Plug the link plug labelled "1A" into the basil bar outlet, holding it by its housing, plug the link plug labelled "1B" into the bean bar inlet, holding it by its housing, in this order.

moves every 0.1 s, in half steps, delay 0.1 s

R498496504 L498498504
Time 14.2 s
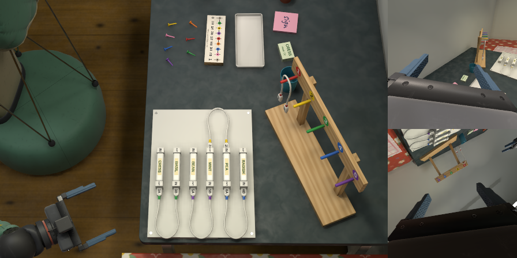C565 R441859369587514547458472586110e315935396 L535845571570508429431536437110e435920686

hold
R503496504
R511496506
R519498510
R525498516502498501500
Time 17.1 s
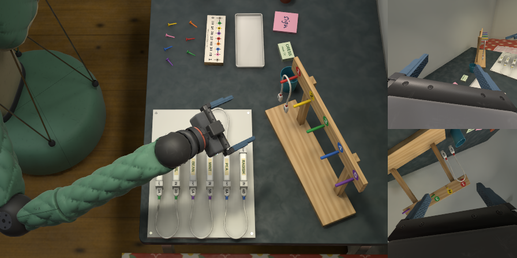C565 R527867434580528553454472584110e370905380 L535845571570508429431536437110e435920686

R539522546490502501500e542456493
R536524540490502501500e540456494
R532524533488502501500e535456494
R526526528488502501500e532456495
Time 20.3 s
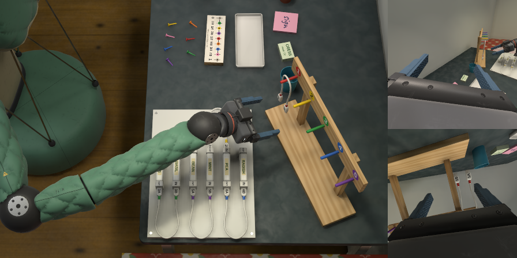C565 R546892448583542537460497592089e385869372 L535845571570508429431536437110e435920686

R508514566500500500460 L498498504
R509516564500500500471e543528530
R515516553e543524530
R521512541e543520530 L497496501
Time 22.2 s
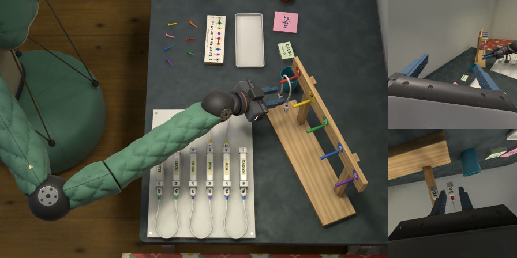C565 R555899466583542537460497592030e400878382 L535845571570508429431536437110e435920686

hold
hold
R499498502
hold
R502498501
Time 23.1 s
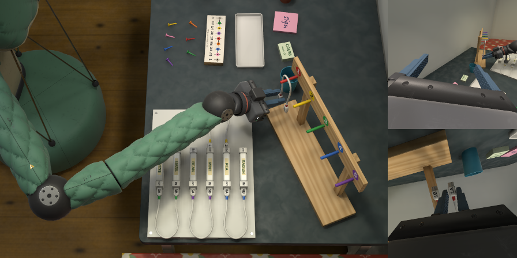C565 R556900466583542537461497592015e400878383 L535845571570508429431536437110e435920686

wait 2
R496488500
R494474499
R488454496
R483436493
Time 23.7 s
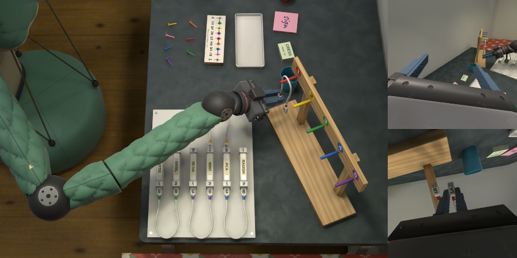C565 R555898466583542537461497592015e400877382 L535845571570508429431536437110e435920686

R473424488e493466487
R461418484497500501500e484458480
R445418480494496503500e474448472
R435428481490492506500
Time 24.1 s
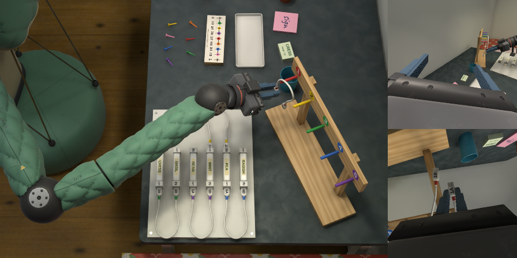C565 R550883463583543536461498592015e396870378 L535845571570508429431536437110e435919686

R433444482483488511500
R432464486475484516500
R438480492471480521500
R444486495471480521500
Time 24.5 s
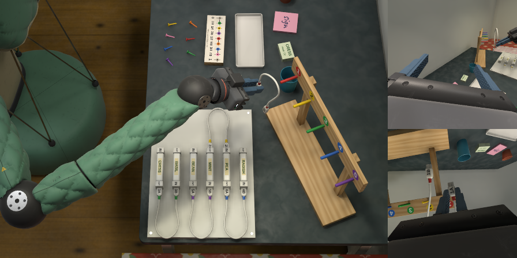C565 R536871459577553537454505589015e388859372 L535845571570508429431536437110e435920686

R446488494471480521500
R446490494471480521500
R447492497472480519500
R447494497472482519500
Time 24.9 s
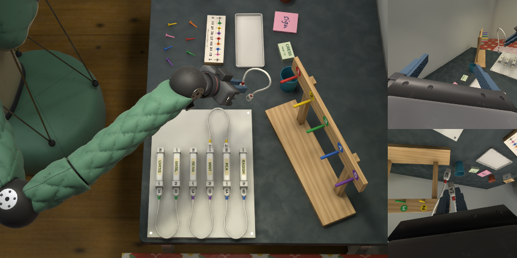C565 R525870457563570534440516579015e386851370 L535845571570508429431536437110e435920686

R450494496472482519500e517470507
R451494494471480521500
R451494494471480521500
R453494495472482519500
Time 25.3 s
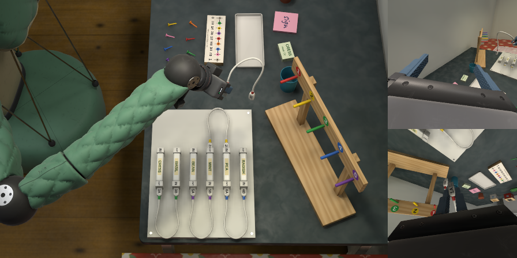C565 R514869456548584525427522565015e387845370 L535845571570508429431536437110e435920686

R451494494472482519500
R451494494470482518500
R452494492469482520500
R454494493471482521500
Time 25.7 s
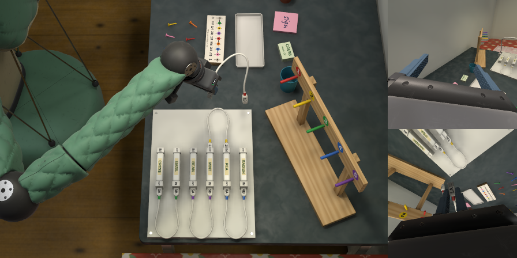C565 R504868454533594512417523550015e388840371 L535845571570508429431536437110e435920686

R452494492471480521500
R452496492472480519500
R454498493472482519500
R454498493472482519500
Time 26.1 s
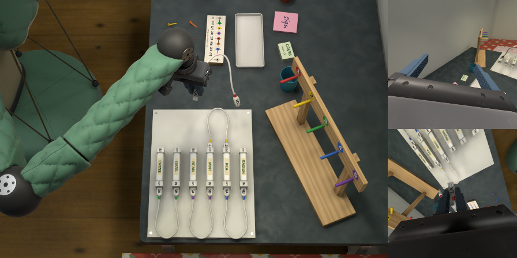C565 R494868452519598495407520533015e391836372 L535845571570508429431536437110e435920686

R452500492472482519500e522480514
R453504491472482519500e515468510
R453510491470482518500e512450511
R456518490472482519500e511440513
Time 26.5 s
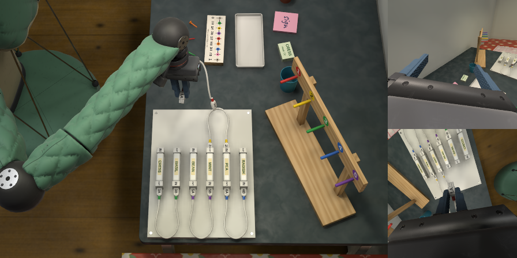C565 R485869450508597477402512516015e393831373 L535845571570508429431536437110e435920686

R459538492474484518500e511446513
R466558491479486514500e514454517
R479578493486492509500e516474513
R490584493e515508506
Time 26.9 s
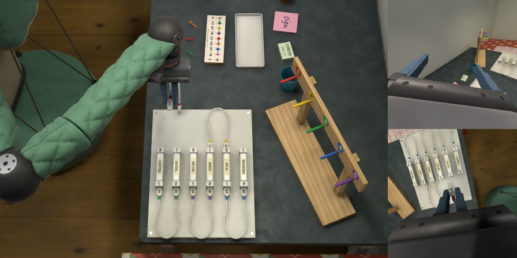C565 R477877448500591459400501503015e394819376 L535845571570508429431536437110e435920686

R497586494e515532501
R497580496e515538501
R496562498e514530503
R498536499
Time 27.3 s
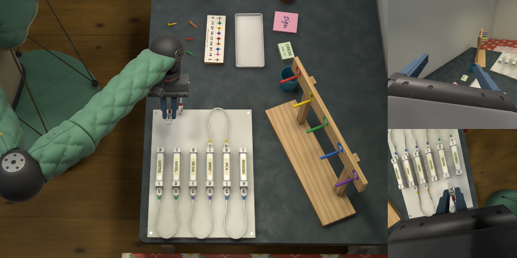C565 R476896447499590457400499502015e395823376 L535845571570508429431536437110e435920686

R497516501
hold
hold
hold
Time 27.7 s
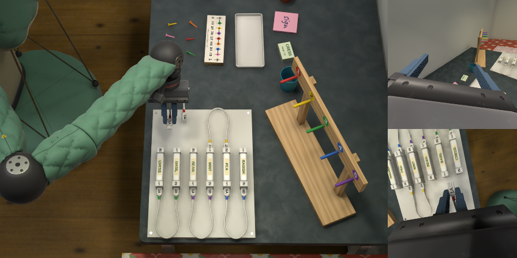C565 R475901447499590457400500502015e396825376 L535845571570508429431536437110e435920686

hold
hold
hold
hold
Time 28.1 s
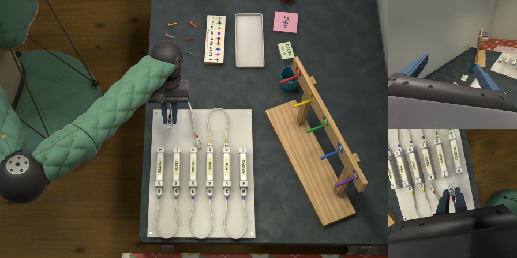C565 R475901447499590457400500502015e396825376 L535845571570508429431536437110e435920686

hold
hold
hold
hold
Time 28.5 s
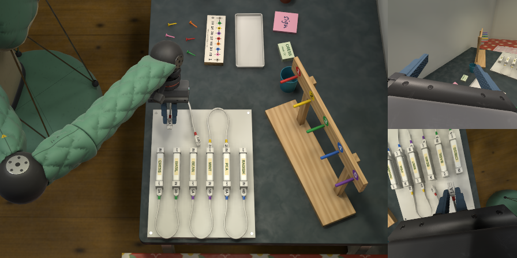C565 R475901447499590457400500502015e396825376 L535845571570508429431536437110e435920686

hold
hold
hold
hold
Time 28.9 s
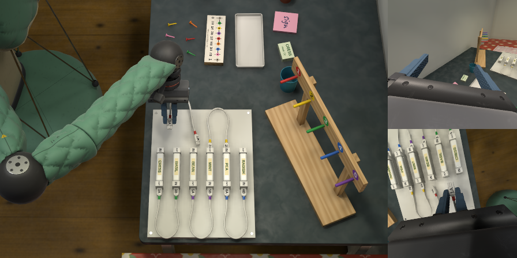C565 R475901447499590457400500502015e396825376 L535845571570508429431536437110e435920686

hold
hold
R498506499
R499520497
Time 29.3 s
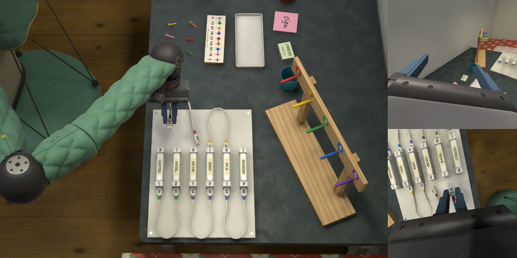C565 R476901447499590457400500502015e396825376 L535845571570508429431536437110e435920686

R498540495
R499556493
R503560490501498498500
R508554489e516524509
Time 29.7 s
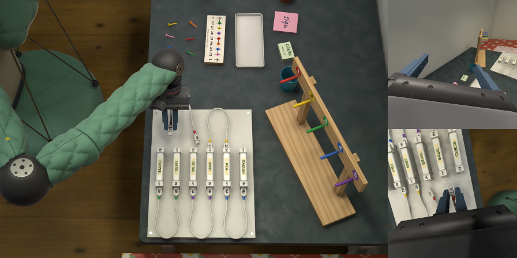C565 R476911445499590457400500502015e396829376 L535845571570508429431536437110e435920686

R514540487
R517530489500500500500
R516520488
R509512487
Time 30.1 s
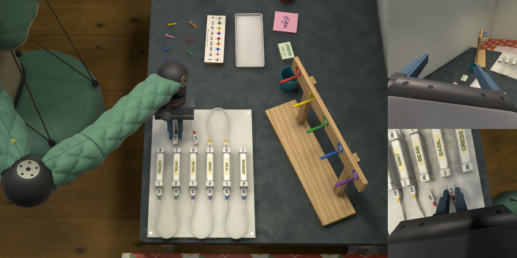C565 R479920442499590457400500501015e398832376 L535845571570508429431536437110e435920686

R502504488
R500500491
hold
hold
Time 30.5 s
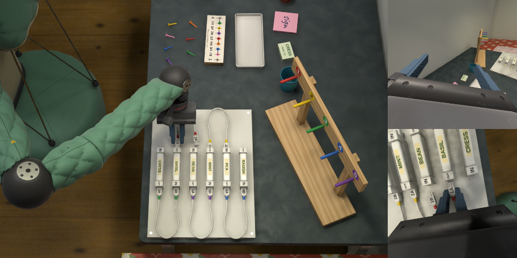C565 R480921440500590457400500501015e397833376 L535845571570508429431536437110e435920686

hold
hold
hold
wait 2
R496500495
